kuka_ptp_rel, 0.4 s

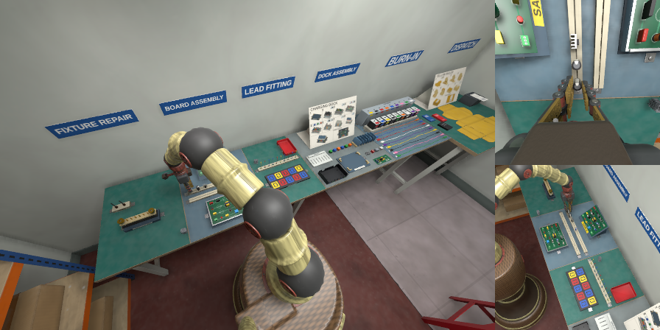R joints -22 37 29 73 0 41 115, 650 251 860, 0 0 -100, -100 5 0, 18. Torso joints 261. Base. Camera 48 163 1745, 55 -27 -79, -43 -90 1

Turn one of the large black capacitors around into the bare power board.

PTP_REL {A1 0.31, A2 -5.94, A3 1.50, A4 5.49, A5 -0.33, A6 -1.04, A7 -22.65}
GRIP(11.9)
